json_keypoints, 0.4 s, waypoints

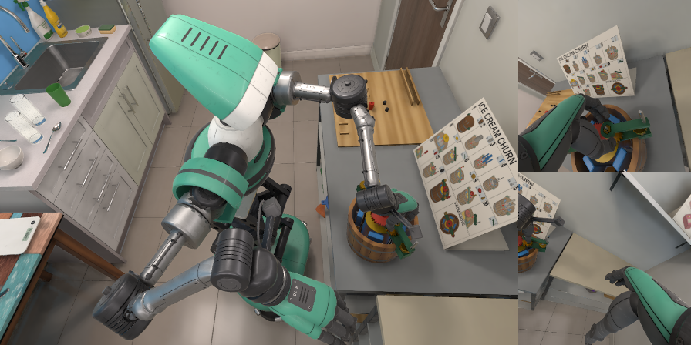R 348 -414 430, 0 0 -100, 100 -1 0, 96, tips 15 -12 123, 21 106 124, 4 106 125, -13 107 122, -28 104 102. L 515 -81 207, 5 -4 -100, -63 -77 0, 36, tips 15 -21 124, 24 -72 125, 6 -71 125, -10 -40 65, -22 -39 59. Base. Camera 368 -540 1004, -29 53 -80, 94 32 -13
{"right": {"points": [348.0, -414.5, 550.2, 290.1, -413.8, 430.2, 406.1, -414.8, 430.3], "thumb": [15.0, -12.1, 123.1], "index": [21.1, 105.7, 124.2], "middle": [4.0, 106.3, 125.3], "ring": [-12.5, 106.7, 121.6], "little": [-28.1, 104.4, 102.2]}, "left": {"points": [509.1, -76.1, 327.2, 497.6, -102.3, 207.4, 532.9, -59.2, 207.5], "thumb": [15.0, -21.3, 124.3], "index": [24.0, -72.4, 125.0], "middle": [6.0, -71.5, 125.3], "ring": [-9.9, -40.0, 65.1], "little": [-21.6, -38.8, 58.6]}, "base": [0.0, 0.0, 0.000]}

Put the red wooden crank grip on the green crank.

{"right": {"points": [347.8, -414.2, 550.4, 289.9, -413.6, 430.4, 405.9, -414.6, 430.5], "thumb": [14.9, -12.0, 123.1]}, "left": {"points": [501.3, -24.3, 342.9, 486.8, -50.3, 223.0, 526.1, -7.2, 223.1], "thumb": [15.0, -19.3, 124.3], "index": [24.0, -73.3, 125.0], "middle": [6.0, -73.5, 125.3], "ring": [-9.9, -40.1, 65.4], "little": [-20.8, -38.8, 59.9]}, "base": [0.0, -0.1, 0.000]}
